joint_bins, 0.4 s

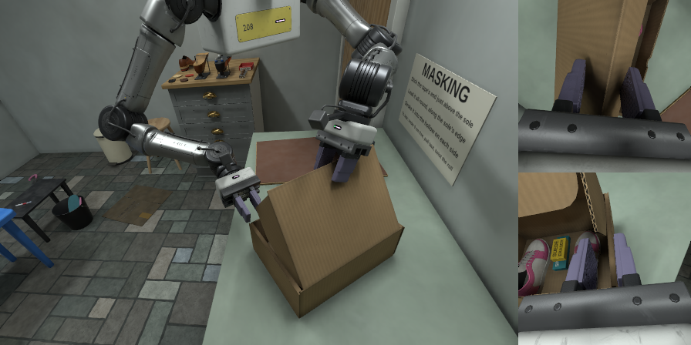R joints -12 43 -24 114 -40 -40 81, 447 -335 161, 95 -11 -29, -12 -99 0, 24. L joints 60 -5 -70 67 63 -72 -34, 538 -190 253, 5 -45 -89, -99 11 -10, 42. Torso joints 684. Base. Camera 796 -522 564, -68 42 -60, 58 81 -9

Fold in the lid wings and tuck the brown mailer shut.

90 165 163 146 135 137 154 134 115 142 113 166 86 147 151 112 128 128 128 128
